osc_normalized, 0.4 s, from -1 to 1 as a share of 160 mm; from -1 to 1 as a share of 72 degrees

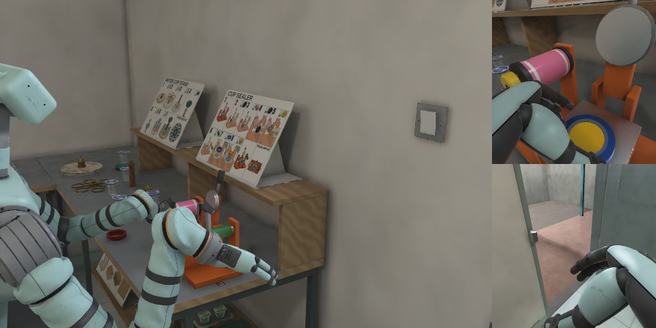R 492 -351 252, 66 24 -71, 34 -94 1, 62, tips 12 2 104, 17 76 106, 3 76 106. L 587 193 121, 57 -32 -76, -51 -86 -2, 49, tips 13 3 105, 13 -82 105, 5 -36 62. Base. Camera -3 -1088 731, 51 81 -27, 85 -53 0

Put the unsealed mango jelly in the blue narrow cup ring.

[0.000, 0.000, 0.000, 0.000, 0.000, 0.000, -0.53, 0.000, 0.000, 0.000, 0.000, 0.000, 0.000, 0.000, 0.000, 0.000, -0.192, 0.118, 0.327, -0.004, -0.006, -0.043, -0.22, 0.000, 0.000, 0.000, 0.000, 0.000, 0.000, 0.000, 0.000, 0.000, 0.000, 0.000, 0.000]
